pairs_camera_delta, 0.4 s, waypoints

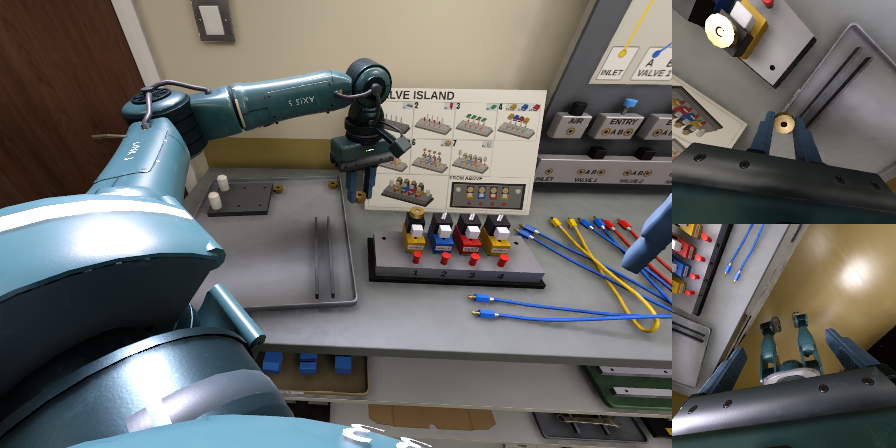R 264 49 173, 0 77 64, 70 46 -55, 110. L 48 -61 578, 0 77 64, -91 26 -32, 26. Base. Head 46 40. Camera 1355, 0 -77 -64

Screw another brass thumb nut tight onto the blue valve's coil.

R: position x=+0 y=+0 z=+0 | L: position x=+87 y=-12 z=-41 rotation rx=+0.1 ry=-19.1 rz=-16.4 grip=-25 | base forward=+0 left=+0 turn_left=+0.0 | head pan=-0.1 tilt=+0.0
